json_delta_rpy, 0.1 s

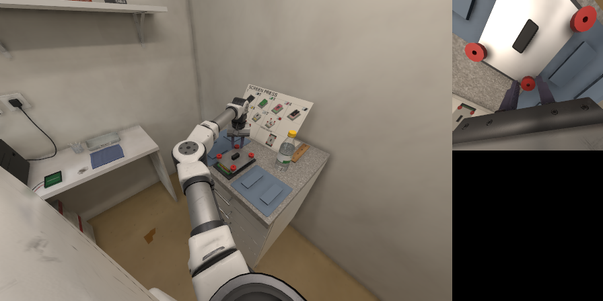R 837 282 60, 0 0 -100, -48 88 0, 35. Base. Camera 246 39 557, 68 36 -64, 46 -89 0

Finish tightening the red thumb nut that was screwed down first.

{"arm": {"position": {"x": -0.1, "y": 0.1, "z": 5.2}, "rotation": {"roll": 0.1, "pitch": -0.2, "yaw": 1.2}}}
